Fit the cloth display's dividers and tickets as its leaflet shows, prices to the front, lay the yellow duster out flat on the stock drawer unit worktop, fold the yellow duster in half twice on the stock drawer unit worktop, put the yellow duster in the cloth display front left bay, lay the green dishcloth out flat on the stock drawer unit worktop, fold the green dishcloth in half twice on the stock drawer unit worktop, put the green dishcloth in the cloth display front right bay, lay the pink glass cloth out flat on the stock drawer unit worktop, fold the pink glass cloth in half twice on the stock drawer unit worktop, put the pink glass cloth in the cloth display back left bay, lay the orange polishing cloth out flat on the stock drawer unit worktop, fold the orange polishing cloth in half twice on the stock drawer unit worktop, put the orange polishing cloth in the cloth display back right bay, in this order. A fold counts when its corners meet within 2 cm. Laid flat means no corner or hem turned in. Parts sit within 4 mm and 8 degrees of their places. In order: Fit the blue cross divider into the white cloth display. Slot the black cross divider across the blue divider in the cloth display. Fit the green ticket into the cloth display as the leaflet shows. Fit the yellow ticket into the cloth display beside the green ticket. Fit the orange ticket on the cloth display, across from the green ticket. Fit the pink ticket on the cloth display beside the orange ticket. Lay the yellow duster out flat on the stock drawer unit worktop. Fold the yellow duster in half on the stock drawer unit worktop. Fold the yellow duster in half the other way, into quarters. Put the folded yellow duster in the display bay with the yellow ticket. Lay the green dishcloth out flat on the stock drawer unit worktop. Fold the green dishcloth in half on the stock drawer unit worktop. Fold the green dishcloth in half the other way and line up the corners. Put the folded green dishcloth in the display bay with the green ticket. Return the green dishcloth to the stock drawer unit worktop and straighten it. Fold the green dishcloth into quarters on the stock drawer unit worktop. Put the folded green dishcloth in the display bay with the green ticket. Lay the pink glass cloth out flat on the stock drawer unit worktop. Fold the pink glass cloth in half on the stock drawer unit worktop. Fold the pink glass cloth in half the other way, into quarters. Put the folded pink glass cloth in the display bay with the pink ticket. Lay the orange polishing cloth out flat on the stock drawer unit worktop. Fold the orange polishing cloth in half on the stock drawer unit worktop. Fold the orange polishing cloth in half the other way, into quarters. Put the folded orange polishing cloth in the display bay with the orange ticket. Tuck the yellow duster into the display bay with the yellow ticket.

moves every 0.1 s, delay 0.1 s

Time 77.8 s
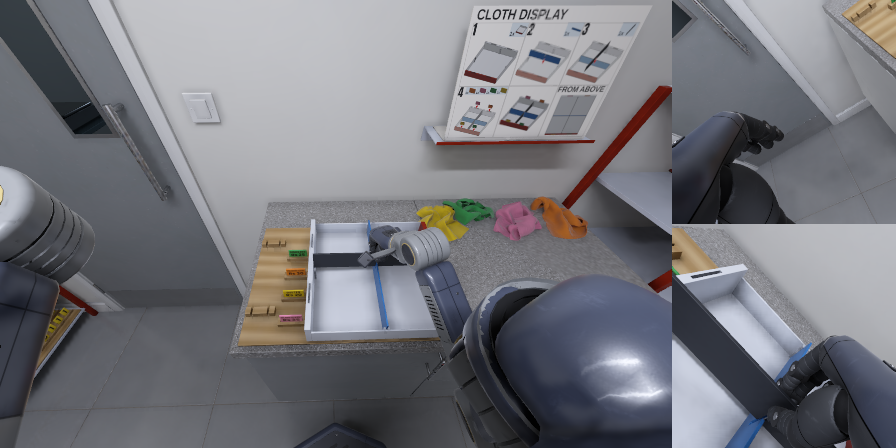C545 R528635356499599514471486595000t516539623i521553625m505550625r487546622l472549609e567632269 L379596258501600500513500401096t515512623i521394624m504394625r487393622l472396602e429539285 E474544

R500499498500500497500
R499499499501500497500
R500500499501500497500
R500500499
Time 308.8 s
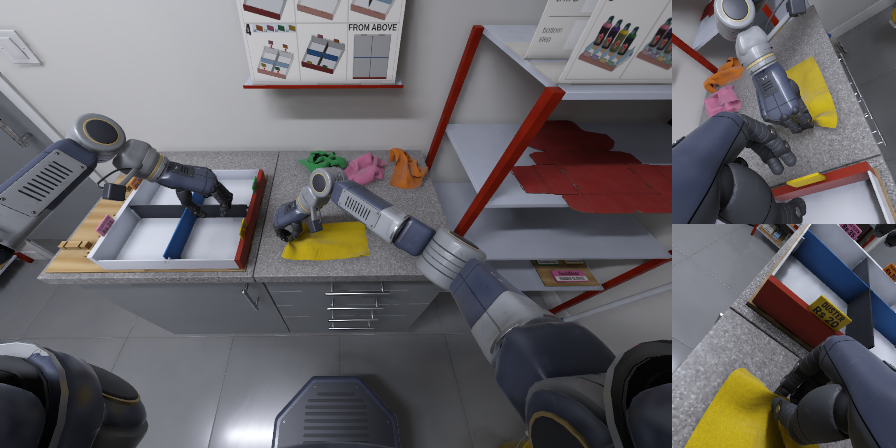C552 R467649352500600500400500499000t517548621i517560626m503548621r490543556l478542551e553600306 L426613346500600500404500473030t515476624i524431626m506431625r490460566l479461560e379568269 E500552

hold
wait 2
Le504515504
Le507529505
Le510533506
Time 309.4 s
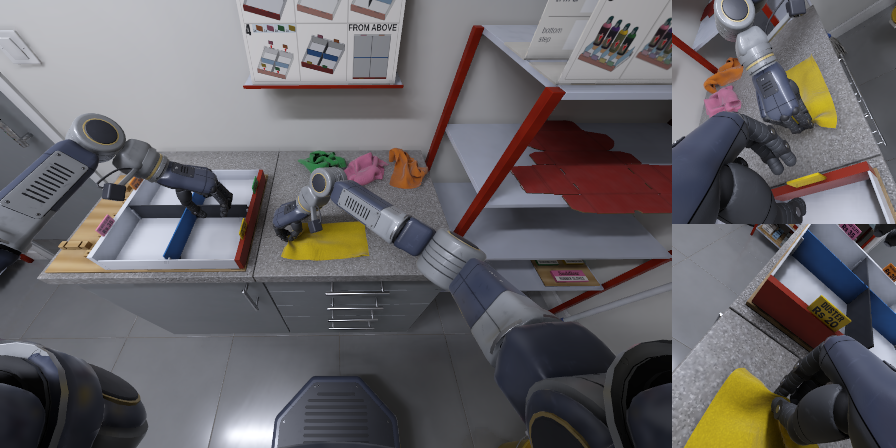C552 R467649353500600500400500499000t517548621i517560626m503548621r490543556l478542551e553600306 L426613346500600500404500473030t515476624i524431626m506431625r490460566l479461560e380571269 E500552

Le512531507
Le514529509
Le516529509
Le518527510
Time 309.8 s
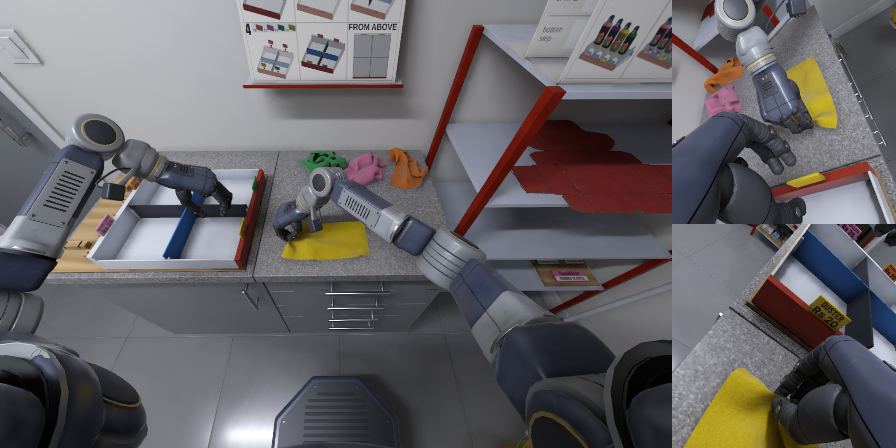C552 R467649353500600500400500499000t517548621i517560626m503548621r490543556l478542551e553600306 L426613346500600500404500473030t515476624i524431626m506431625r490460566l479461560e384584271 E500552

Le519524511
L503500496501499499500e515522504
L506501490502496496500
L508503483503494493500
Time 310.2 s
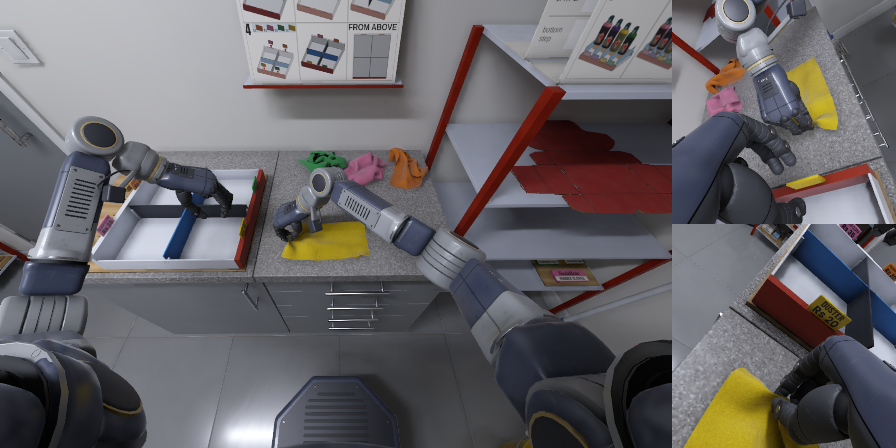C552 R467649352500600500400500499000t517548621i517560626m503548621r490543556l478542551e553600306 L427614344503600501404503471030t515476624i524431626m506431625r490460566l479461560e392598272 E500552

L510504478504492490500
L511504475505491488500
L512504475505490488500
L513505476505490488500
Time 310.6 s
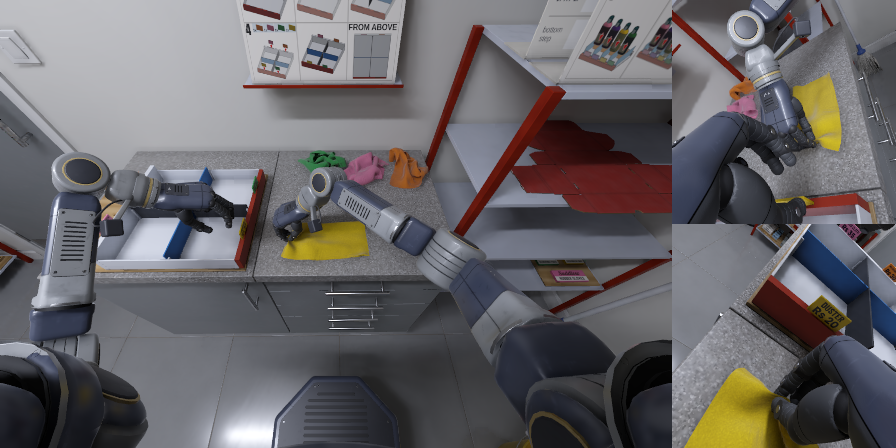C552 R467649353500600500400500499000t517548621i517560626m503548621r490543556l478542551e553600307 L432616335519598510411521459030t515476624i524431626m506431625r490460566l479461560e398612258 E500552

L513506476505491488500
L514510478505491488500
L515517482506490490500
L516521485507489491500
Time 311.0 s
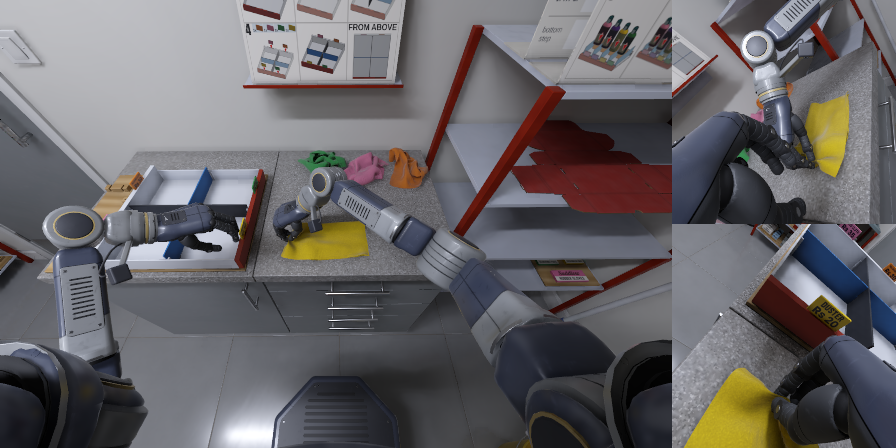C552 R467649353500600500400500499000t517548621i517560626m503548621r490543556l478542551e553600307 L438621327533592523424540449030t515476624i524431626m506431625r490460566l479461560e416626244 E500552

L516522486508489491500
L517521487508490491500
L517521488507490491500
L516521488507490491500e585495507
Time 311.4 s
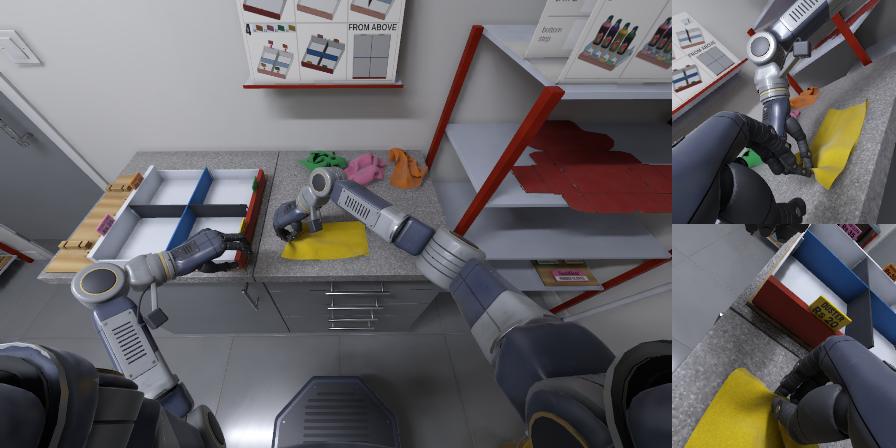C552 R467649353500600500400500499000t517548621i517560626m503548621r490543556l478542551e552600307 L445630322540583540440556444030t515476624i524431626m506431625r490460566l479461560e453634239 E500552

L517522487507490491500e575486505
L518526488508491491500e560483498
L518531492509492492500e543483492
L515529496508493493500e528487491
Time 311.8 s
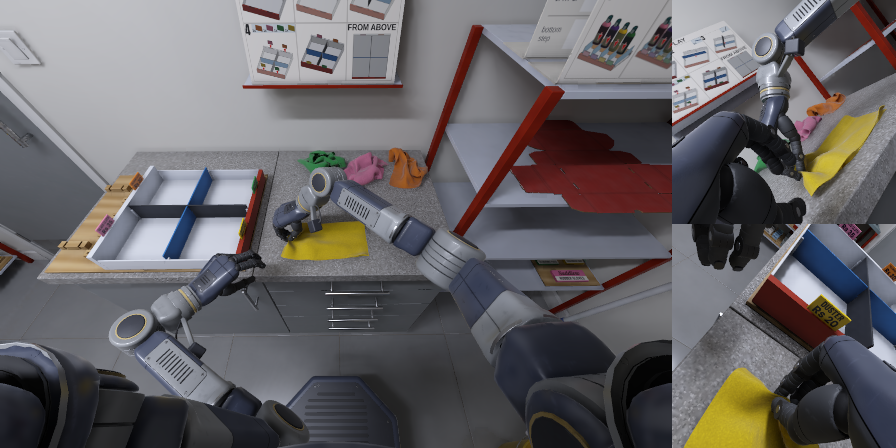C552 R467649353500600500400499499000t517548621i517560626m503548621r490543556l478542551e552600307 L452641319543570556457571445030t515476624i524431626m506431625r490460566l479461560e480627239 E500552

L511522497506495495500
L507513498504497497500
L503505499
L500501500
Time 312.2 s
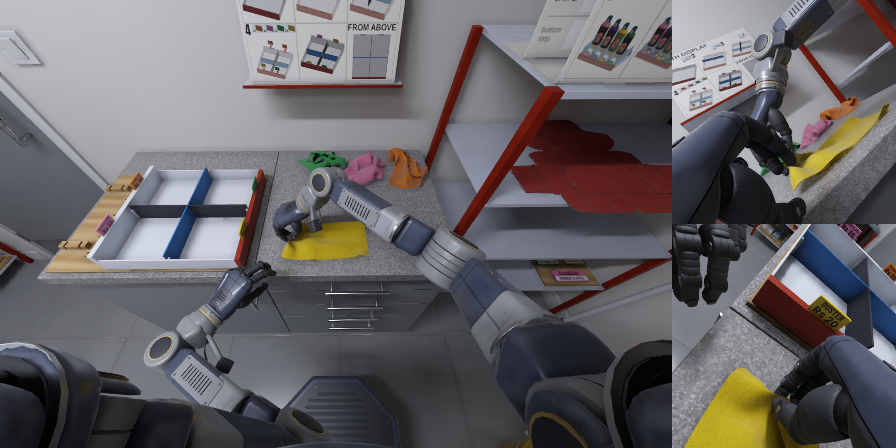C552 R467649353500600500400500499000t517548621i517560626m503548621r490543556l478542551e552600307 L456647319544564563464577447030t515476624i524431626m506431625r490460566l479461560e485624238 E500552

hold
hold
R504494500
R507489502
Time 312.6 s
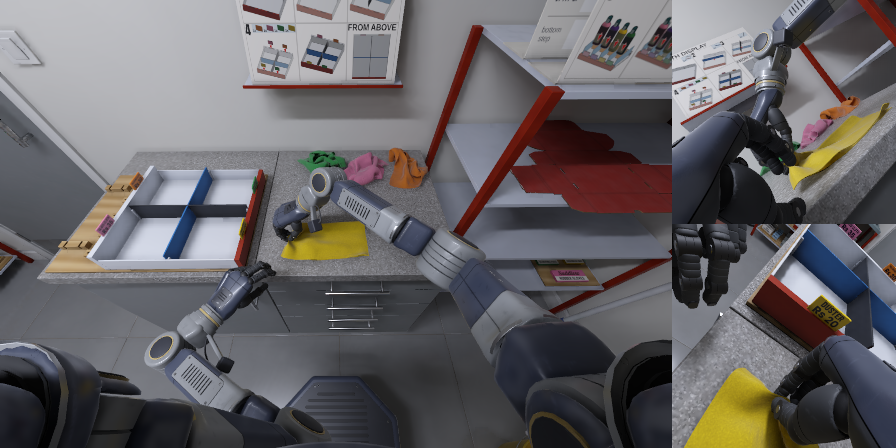C552 R467648353500600500400500499000t517548621i517560626m503548621r490543556l478542551e553599307 L456648319544564563464577447030t515476624i524431626m506431625r490460566l479461560e485624238 E500552

R511484505
R513482506
R514481508
R515482510500500501500e508490505
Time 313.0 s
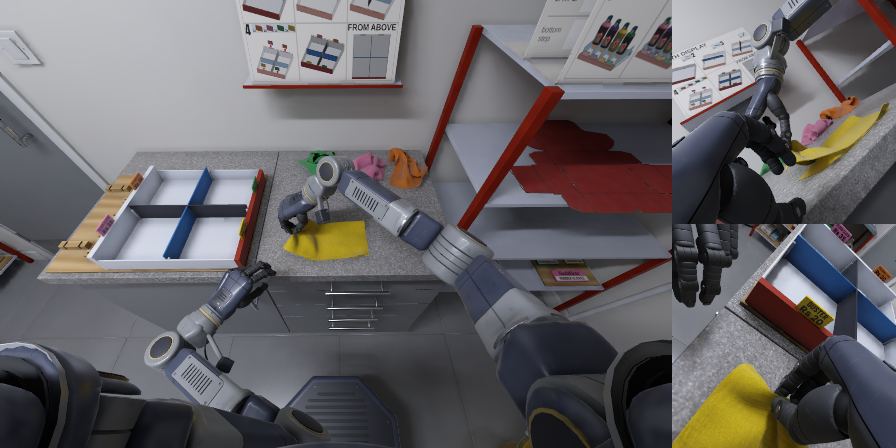C552 R472642356499600500400499499000t517548621i517560626m503548621r490543556l478542551e555598308 L456648319544564563463577447030t515476624i524431626m506431625r490460566l479461560e485624238 E500552

R515483510499500502500e508491505
R515484511500500502500e507492504
R512487508
R509491506500500501500
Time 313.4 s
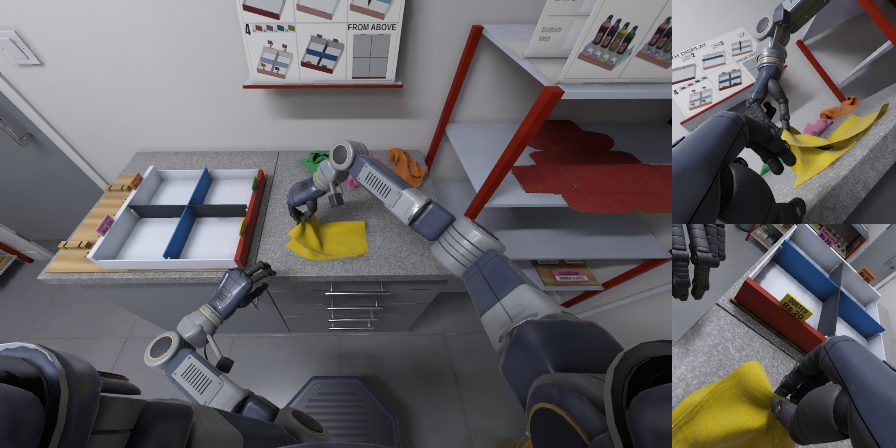C552 R478635361497600500400497499000t517548621i517560626m503548621r490543556l478542551e559594309 L455648319544564563463577447030t515476624i524431626m506431625r490460566l479461560e485625238 E500552

R504496502
hold
R500499499
hold
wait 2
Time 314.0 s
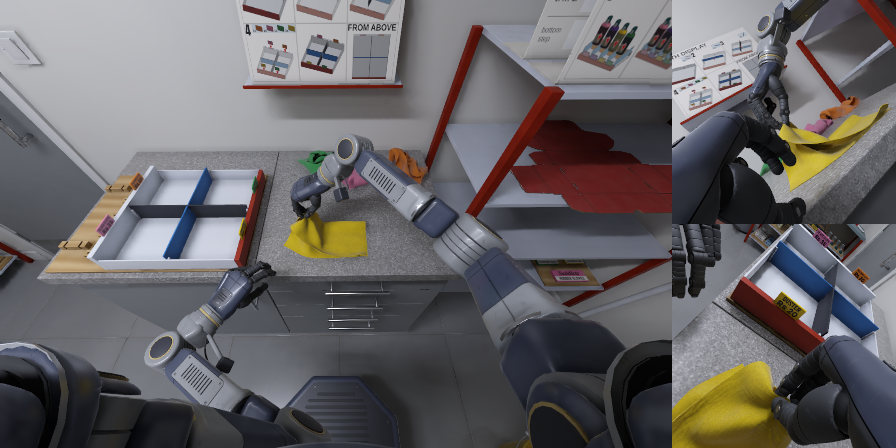C552 R480634362496600499400496499000t517548621i517560626m503548621r490543556l478542551e560593310 L455648319544564563463577447030t515476624i524431626m506431625r490460566l479461560e485624238 E500552

hold
R499500498
hold
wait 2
L502499505498499502500t500497500i500503500m500501500
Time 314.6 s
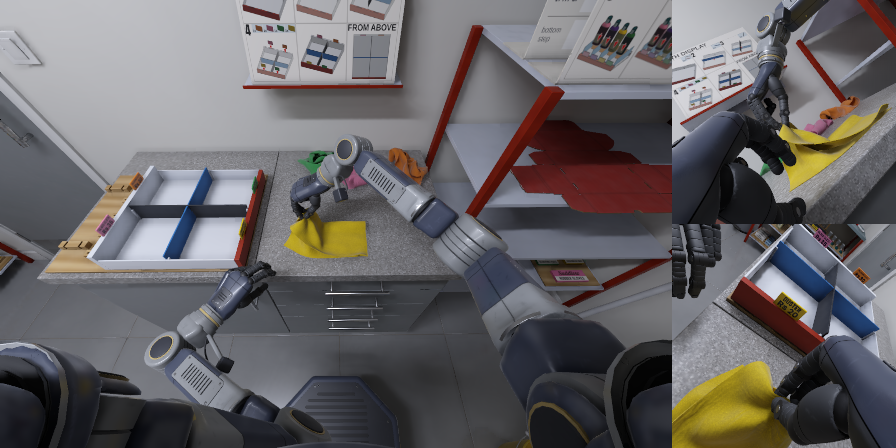C552 R479634362496600499400496499000t517548621i517560626m503548621r490543556l478542551e559593310 L455648319544564563463577447030t515476624i524431626m506431625r490460566l479461560e485624238 E500552

L504499512495499503500t501490498i499506499m500504499r500500499l500500499
L506498519493499504500t500498500i500502500m500501500r500500501l500501500
L507498524492498505500t501489497i499506498m500506498r500500498l500500499
L508498526492498506500t500501501i500502500m500502501r500500501l500500501
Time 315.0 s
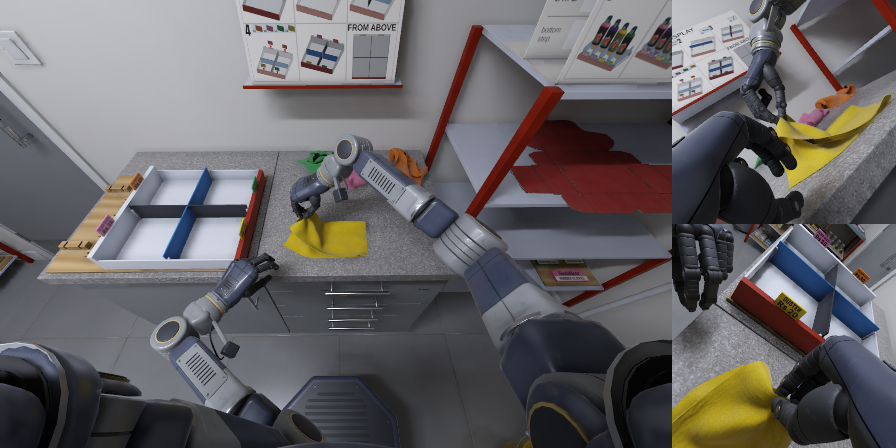C552 R479634362496600499400496499000t517548621i517560626m503548621r490543556l478542551e559593310 L457648325540571558461570440022t515471624i523435625m506433625r490460566l479461559e484625237 E500552

L508498526492498506500t500499501i500504500m500503501
R500499499 L509498525493498506500t499501502m500503501e486507501
L510499524494497505500t500497500i500504500m500505500
L509500525495497504500i500501500m500502499
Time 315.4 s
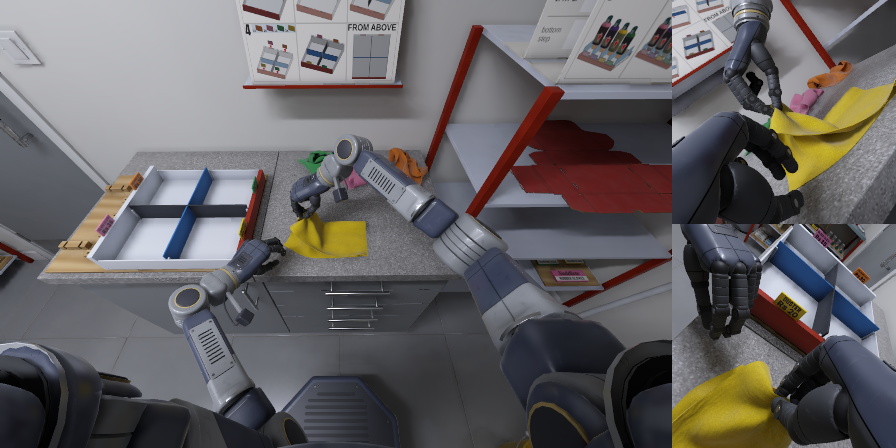C552 R479634362496600499400496499000t517548621i517560626m503548621r490543556l478542551e559593310 L461648338531582548457557430014t515468625i523439625m506439625r490460566l478461560e476628236 E500552

L509501525495498503500t501487496i499506499m500506498r500500498l501500498
L509501525494497503500t500498500i500501500m500501500r500500499l500500499
L510502525495497504500t501490496i499505498m500505498r500500498l500500498
L510506523496498503500t499504502i501500501m500501501r500500501l500500501
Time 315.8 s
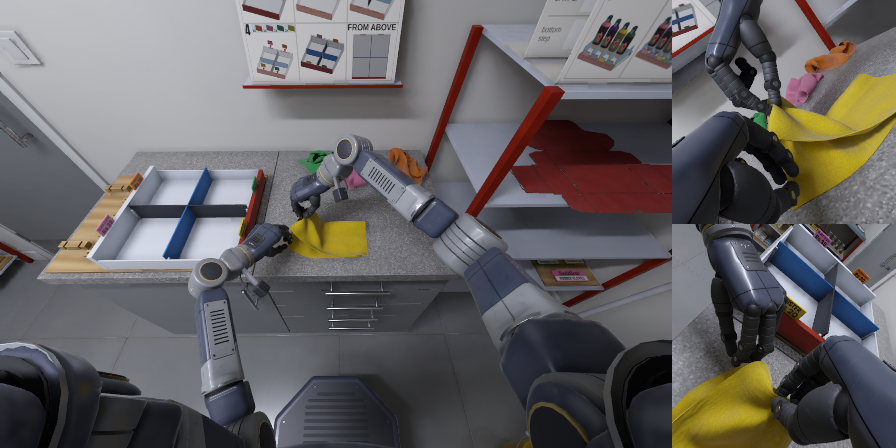C552 R479634362496600500400496499000t517548621i517560626m503548621r490543556l478542551e559593310 L465649349525587542456548424003t516461623i523443624m506442624r490460565l479461559e456633237 E500552

L508510520t500496499i500502500m500503500r500499500l501500500
L506509515t502485494i499508497m499507497r500499498l500500498
L505505511t500499500i500501500m500501500r500500501l500500501
L504502506t501493498i499504499m500504499r500500499l500500499
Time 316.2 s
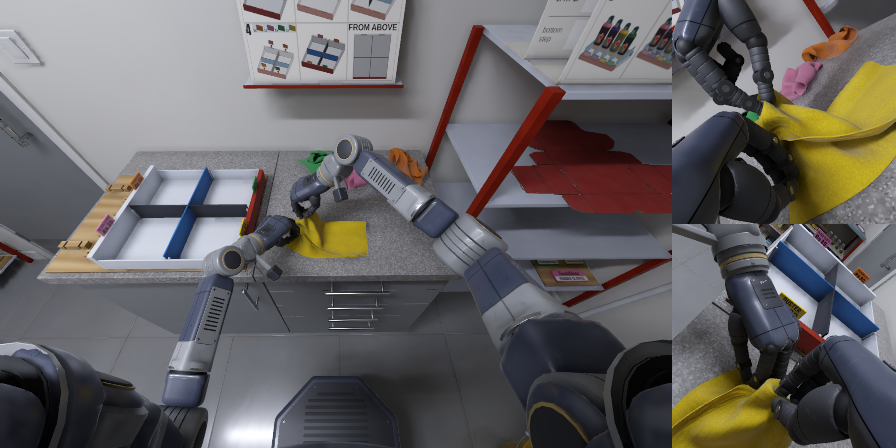C552 R479634362496600499400496499000t517548621i517560626m503548621r490543556l478542551e560593310 L468652357524589540456546423000t516455621i523446624m506447623r490459564l479461558e433632242 E500552

Lt500504501i500499500m500498501r500500502l500500501
L500500498t499507503i501498501m500497502r500500501l500500501
hold
hold
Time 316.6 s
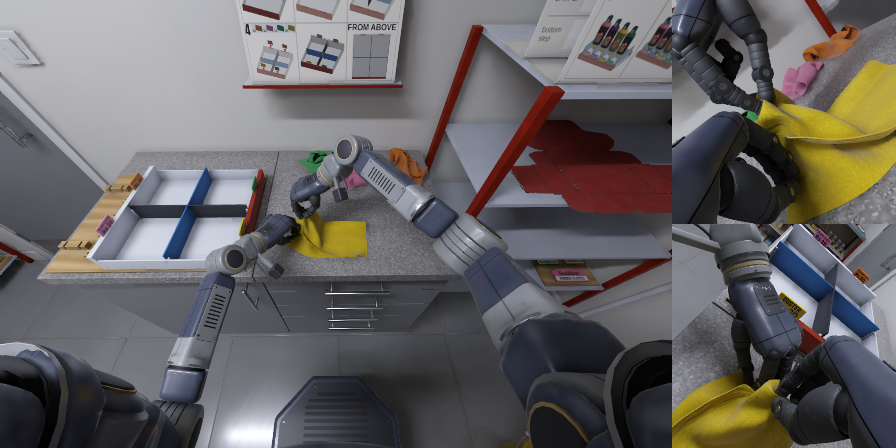C552 R479634362496600499400496499000t517548621i517560626m503548621r490543556l478542551e560593310 L468653357524588541457547423003t515462624i524444625m506444625r490460566l478461559e432632242 E500552

hold
L501500499m500499500
L501503499
L500505499
L500504499
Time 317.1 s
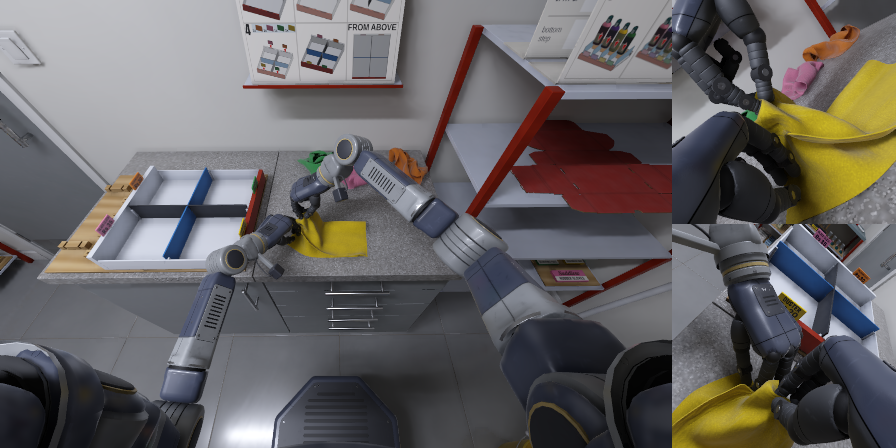C552 R479634362496600499400496499000t517548621i517560626m503548621r490543556l478542551e560593310 L468654357524588540457547423005t515463625i524444626m506443626r490460566l478461560e432632242 E500552

hold
L500501498
Lt500501500
L500501496
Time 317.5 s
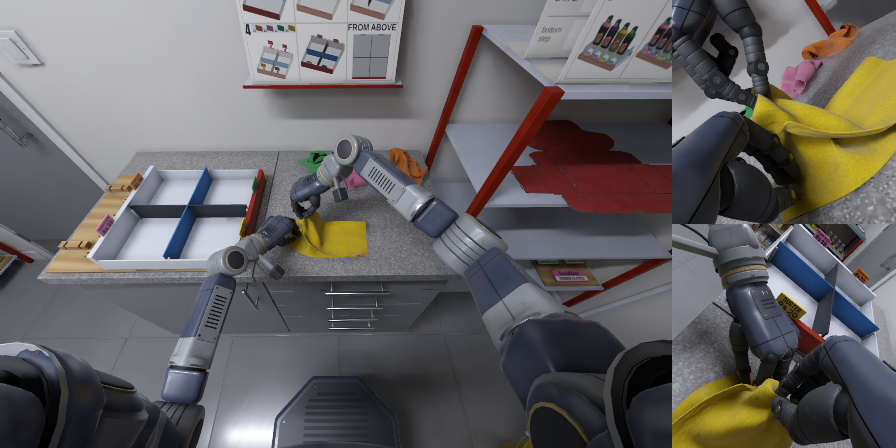C552 R479634362496600499400496499000t517548621i517560626m503548621r490543556l478542551e560593310 L468654357524588541457547423003t515461624i524444626m506443626r490460566l478461560e433632242 E500552

L498500494t500503500
L497500491
L497500489
L496500488t500504501
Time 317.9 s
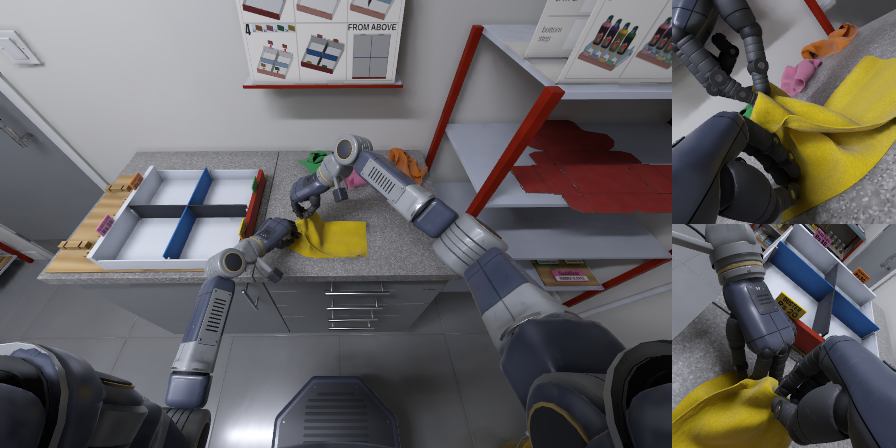C552 R479634362496600499400496499000t517548621i517560626m503548621r490543556l478542551e560593310 L467655355524588541457547423003t515461624i524444626m506443626r490460566l478461560e437633239 E500552

L496500488
L496501488t501504501
L496501488t501504501
L497501488
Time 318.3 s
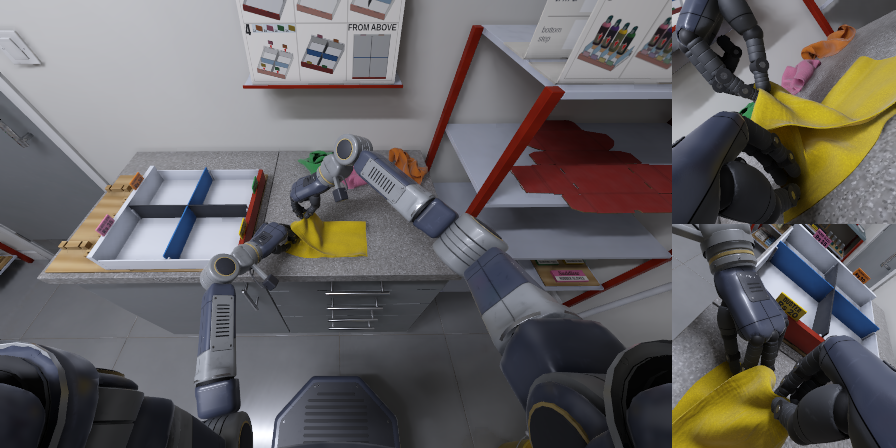C552 R479634362496600499400496499000t517548621i517560626m503548621r490543556l478542551e559593310 L465655351524588541457547423003t515462624i524444626m506443626r490460566l478461560e461633238 E500552

L496501489t500505501
L496501490
L496500492t499507502
hold
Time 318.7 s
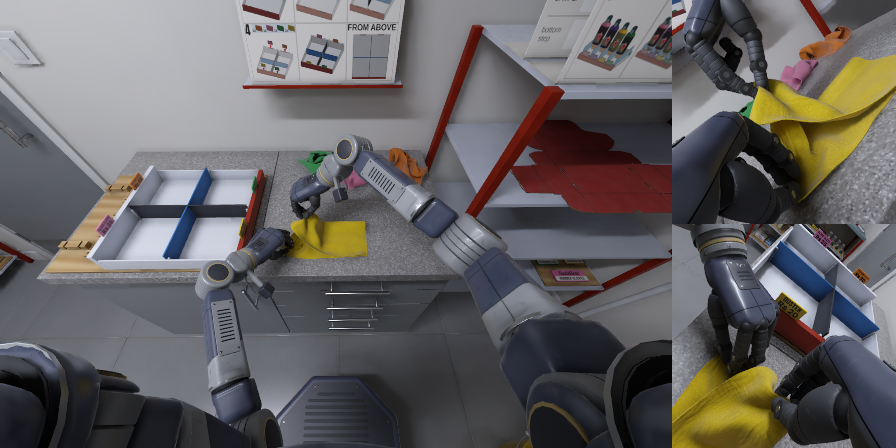C552 R479634362496600499400496499000t517548621i517560626m503548622r490543556l478542551e559593310 L463655347524588541457547423003t516461623i524444626m506443626r490460566l478461560e467632238 E500552

Lt499507502
Lt499507502
L499501499
Lt499508502
R500500499
R498503499
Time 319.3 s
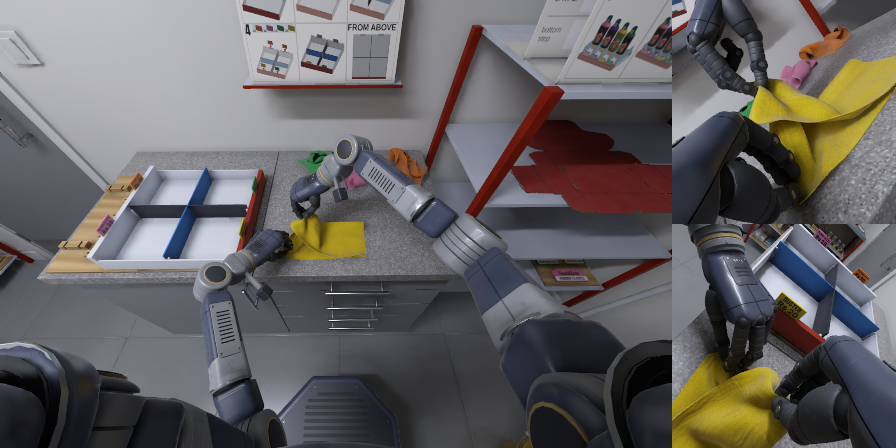C552 R479634362496600499400496499000t517548621i517560626m503548622r490543556l478542551e559593310 L463655346524588541457547423003t515462624i524444625m506443626r490460566l478461560e468631238 E500552

R495506498500500499500 L500500499t499509502
R491510497
R488513496500500499500
R486514496501500498500
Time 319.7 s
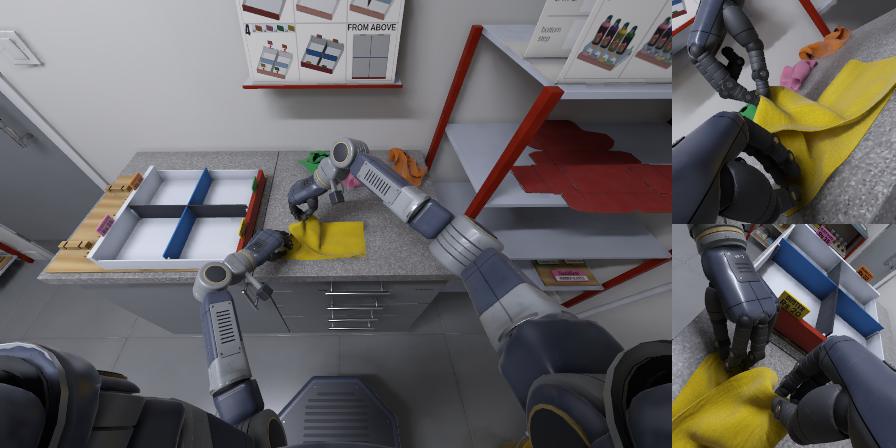C552 R476638361497600499400497499000t517548621i517560626m503548621r490543556l478542551e556594310 L463654346524588541457547423005t515463624i524444625m506443626r490460566l478461560e468631237 E500552

R487514497
R490511497500500499500 L499500499
R494507498
R497503499
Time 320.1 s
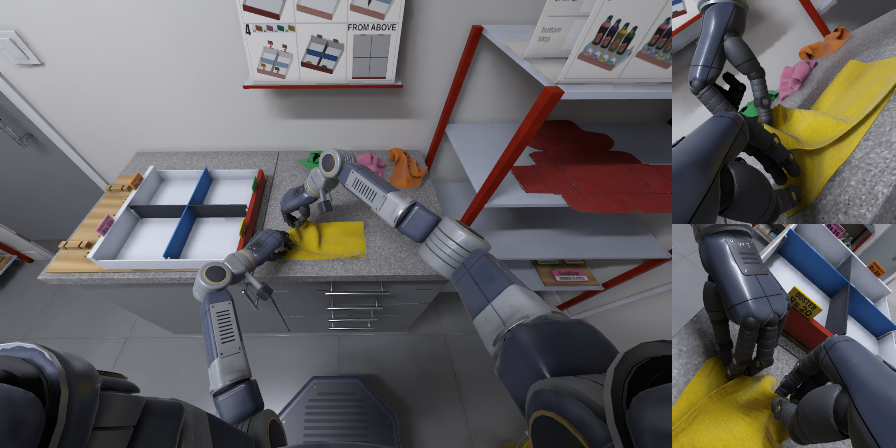C552 R472643360500600499400500499000t517548621i517560626m503548621r490543556l478542551e552595310 L463654346524588541457547423006t515464625i524444625m506443626r490460566l478461560e468631238 E500552

hold
hold
R500500499 L499497498500500501500
R499500499 L497494496499500502500t500507501i500498500m500499500
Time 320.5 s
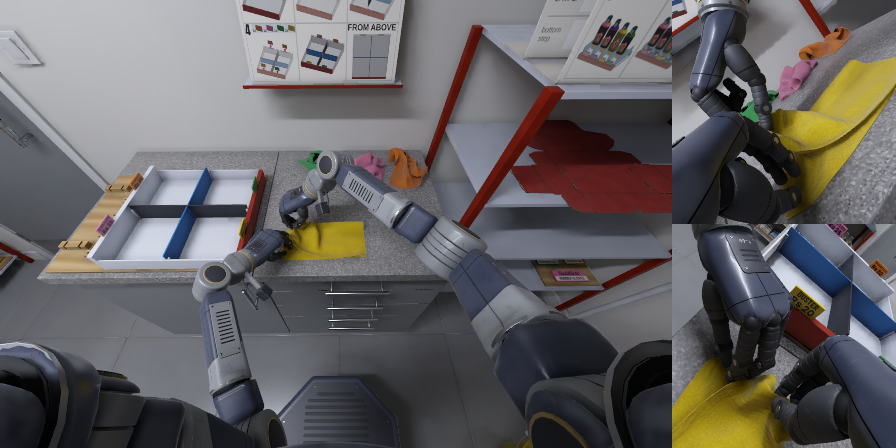C552 R471644360500600499400500499000t517548621i517560626m503548621r490543556l478542551e551595309 L463654346524588540456547423006t515465625i524444625m506443626r490460566l478461560e468631237 E500552

R498501498 L496493493498499502500
R497502497 L495492489498499501500t500500499i500497500m500497500
R497503495 L495493486498499501500t500497499m500498500
R497503495 L495494485498499502500t500498499i500497500m500497500
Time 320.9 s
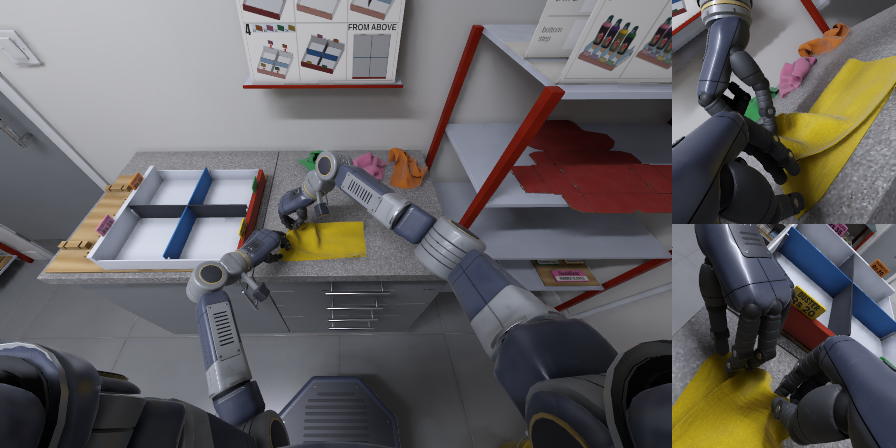C552 R470645360500600499400500499000t517548621i517560626m503548621r490543556l478542551e551595309 L461652343521590539456544422014t515471625i524442625m506442626r490460566l478461560e470631237 E500552

R496504495 L494494486498499502500
R496504495 L494494486498499501500t500501500i500497500m500497500
R497504496 L494495485498499501500t500501500
R497503496 L494495485497499501500t500503500i500496500m500496500e508497500
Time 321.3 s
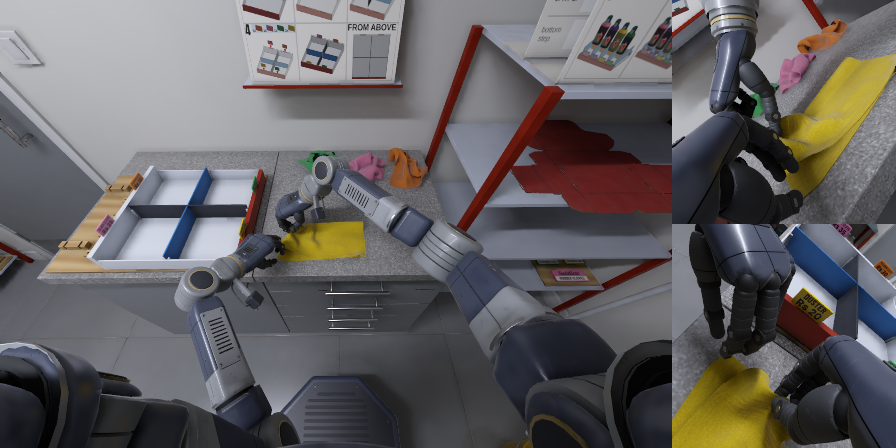C552 R468647358500600499400500499000t517548621i517560626m503548621r490543556l478542551e550596309 L458649337519591536457541420015t515469625i524439625m506438626r490460566l478461560e475629236 E500552

R496504495 L495495486497499501500e507498501
R495506494 L495495488497499502500t500503500i500497500m500497500e504498500
R494508493 L496494489496498502500t500504500i500497500m500497500
R494510493 L496493490496497502500i500497500m500497500
